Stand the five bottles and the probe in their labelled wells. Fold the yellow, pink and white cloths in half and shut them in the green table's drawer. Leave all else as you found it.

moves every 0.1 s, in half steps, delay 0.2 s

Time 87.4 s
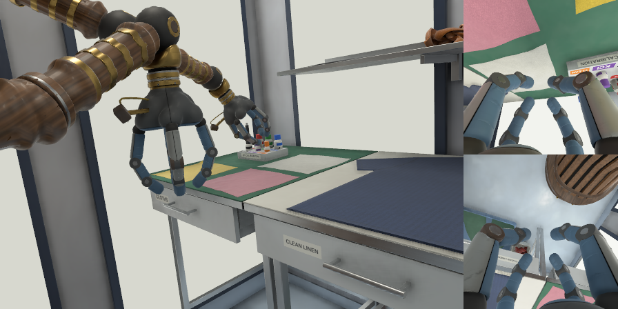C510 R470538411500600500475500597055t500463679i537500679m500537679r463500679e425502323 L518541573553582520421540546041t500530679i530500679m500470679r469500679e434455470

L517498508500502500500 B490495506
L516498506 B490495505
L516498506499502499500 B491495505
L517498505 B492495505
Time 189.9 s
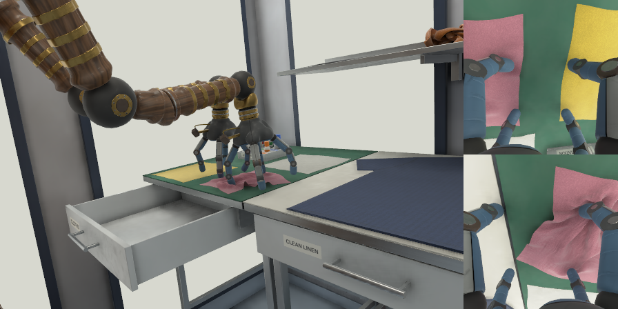C510 R516563507512599499508500600170t500405679i597502679m500595679r405500679e435497432 L483563552493599508400493507129t500575679i574500679m500426679r426500679e393490502

R508500483i497498500
R506500484i498498500
R508500486
R508500486i498498501
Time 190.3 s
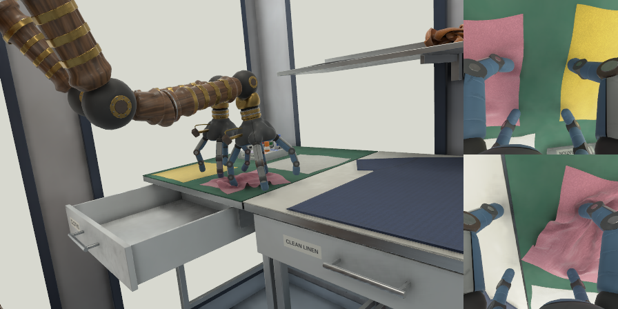C510 R518563504512599499508500600170t500405679i595501679m500595679r405500679e435497431 L483563552493599508400493507129t500575679i574500679m500426679r426500679e393490502

R506500484i498498501
R506498484
R508500486
R507500487i497498501
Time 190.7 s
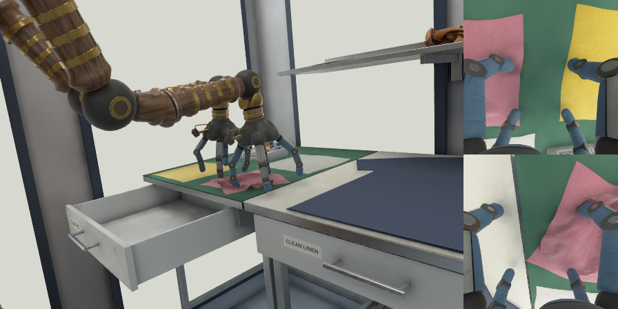C510 R519563501512599499508500600170t500405679i596500679m500595679r405500679e435498429 L483563552493599508400493507129t500575679i574500679m500426679r426500679e393490502

R505500486
R508500486
R508500486
R507500487
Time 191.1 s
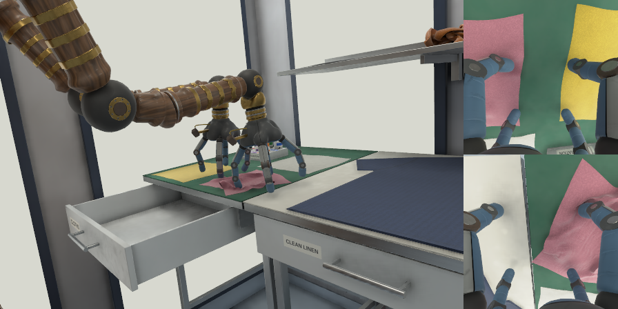C510 R521563498512599499508500600170t500405679i595500679m500595679r405500679e436498428 L483563552493599508400493507129t500575679i574500679m500426679r426500679e393490502

R505500488
R504500490
hold
hold
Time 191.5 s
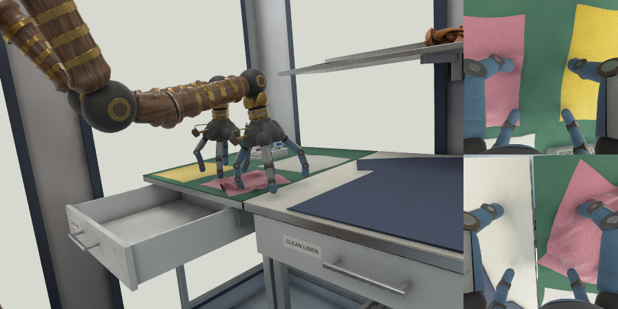C510 R523563496512599499508500600170t500405679i595500679m500595679r405500679e436499427 L483563552493599508400493507129t500575679i574500679m500426679r426500679e393490502

Ri496498500
hold
Ri497499500
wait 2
R500496497
R500492497
R499486499i500501500e498496511
